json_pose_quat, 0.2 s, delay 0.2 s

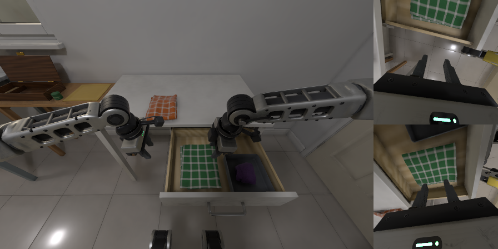R 385 -100 197, 11 14 -98, -99 1 -11, 39. L 384 142 197, 12 -15 -98, -99 -1 -12, 41. Base. Head 0 45. Camera 122 0 592, 71 0 -71, 0 -100 0
{"right": {"position": [0.385, -0.100, 0.197], "rotation": [0.091, -0.704, 0.704, 0.012], "gripper": 0.039}, "left": {"position": [0.384, 0.142, 0.197], "rotation": [0.011, 0.703, -0.704, 0.094], "gripper": 0.041}, "base": [0.000, 0.000, 0.000], "head": [0.001, 0.783]}

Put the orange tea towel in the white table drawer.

{"right": {"position": [0.420, -0.077, 0.226], "rotation": [0.095, -0.705, 0.702, -0.043], "gripper": 0.042}, "left": {"position": [0.419, 0.231, 0.225], "rotation": [-0.044, 0.705, -0.702, 0.093]}, "head": [0.002, 0.781]}
